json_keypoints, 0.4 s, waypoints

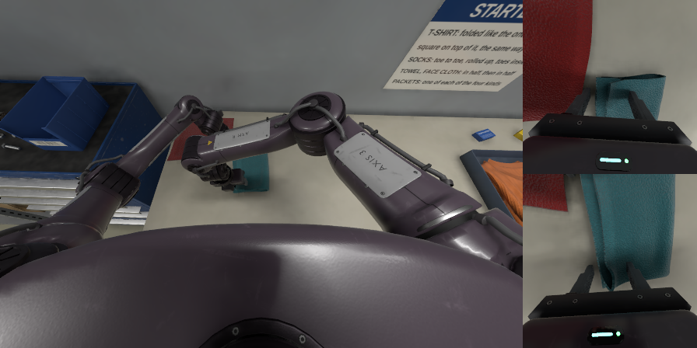R 397 97 22, 21 -21 -96, 0 -98 21, 60. L 557 105 26, 16 -30 -94, 1 -95 31, 70. Base. Head 0 63. Camera 117 2 658, 45 0 -89, 0 -100 0
{"right": {"points": [372.6, 122.1, 136.6, 397.1, 136.1, 13.3, 397.3, 58.4, 30.3]}, "left": {"points": [538.2, 140.6, 139.3, 557.2, 61.8, 40.1, 556.5, 147.3, 12.7]}, "base": [0.0, 0.0, 0.000], "head": [-0.001, 1.100]}

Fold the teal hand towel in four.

{"right": {"points": [373.0, 119.4, 134.8, 397.2, 129.4, 12.3, 397.5, 59.2, 27.6]}, "left": {"points": [538.8, 137.7, 136.2, 557.4, 60.9, 36.5, 556.9, 141.0, 10.3]}, "head": [0.001, 1.099]}
